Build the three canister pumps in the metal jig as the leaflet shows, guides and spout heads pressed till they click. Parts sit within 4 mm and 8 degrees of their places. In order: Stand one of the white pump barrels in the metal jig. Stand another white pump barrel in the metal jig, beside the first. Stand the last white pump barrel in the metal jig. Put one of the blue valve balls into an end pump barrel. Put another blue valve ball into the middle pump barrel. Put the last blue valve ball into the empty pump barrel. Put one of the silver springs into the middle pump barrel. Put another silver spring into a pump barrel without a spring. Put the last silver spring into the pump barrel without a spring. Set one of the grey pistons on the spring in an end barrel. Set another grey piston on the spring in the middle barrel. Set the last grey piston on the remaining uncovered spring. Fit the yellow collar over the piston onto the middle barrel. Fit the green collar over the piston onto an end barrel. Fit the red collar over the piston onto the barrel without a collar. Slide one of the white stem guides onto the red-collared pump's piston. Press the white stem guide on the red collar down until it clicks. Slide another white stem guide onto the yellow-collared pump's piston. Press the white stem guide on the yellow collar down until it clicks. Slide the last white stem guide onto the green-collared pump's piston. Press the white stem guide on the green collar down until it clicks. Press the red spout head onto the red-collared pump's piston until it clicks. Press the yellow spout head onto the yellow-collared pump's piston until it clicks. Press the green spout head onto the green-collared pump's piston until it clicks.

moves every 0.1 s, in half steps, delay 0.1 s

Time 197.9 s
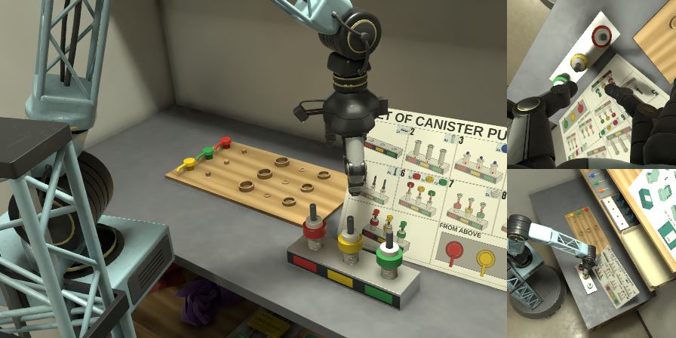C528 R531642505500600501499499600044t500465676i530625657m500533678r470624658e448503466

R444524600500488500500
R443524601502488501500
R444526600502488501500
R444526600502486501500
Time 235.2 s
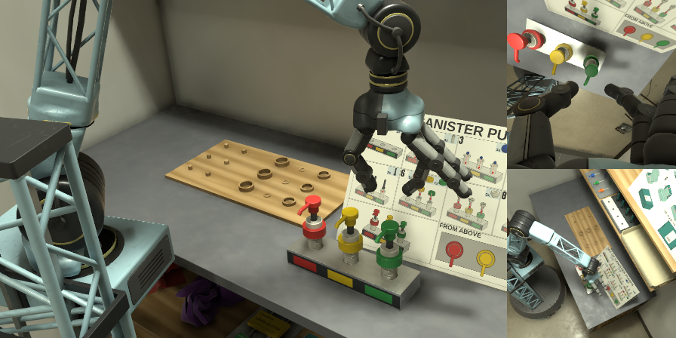C528 R546634478502600499594498465042t500466675i530622659m500532677r470625657e448503471

done
